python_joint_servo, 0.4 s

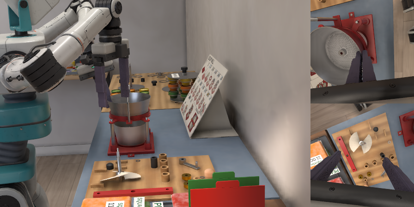R joints 120 75 -87 119 -66 113 -89, 326 -339 268, 0 0 -100, 66 75 0, 110. L joints 123 12 -104 120 -81 69 3, 352 -13 166, 27 -6 -96, -94 21 -27, 3. Torso joints 375. Base. Camera 150 -1562 571, 23 94 -26, 97 -25 -4
right.servo_j([2.088, 1.307, -1.510, 2.081, -1.152, 1.980, -1.551])
right.gripper.move(0.110)
left.servo_j([2.139, 0.212, -1.815, 2.098, -1.418, 1.212, 0.048])
left.gripper.move(0.003)
torso.move(0.375)
base.move(0.000, 0.000, 0.000)

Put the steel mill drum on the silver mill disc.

left.servo_j([2.140, 0.212, -1.815, 2.101, -1.421, 1.211, 0.053])
left.gripper.move(0.015)
